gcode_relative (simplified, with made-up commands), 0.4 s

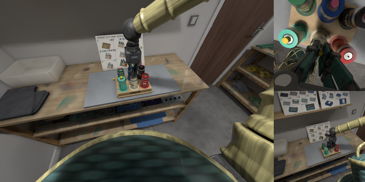R 593 1 1014, 1 0 -100, 18 -98 0, 9. Camera 127 -3 1379, 65 -2 -76, -4 -100 0

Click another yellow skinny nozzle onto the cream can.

G91 G1 X-1.0 Y0.6 Z-11.2 A0.0 B0.0 C0.0 S0.0
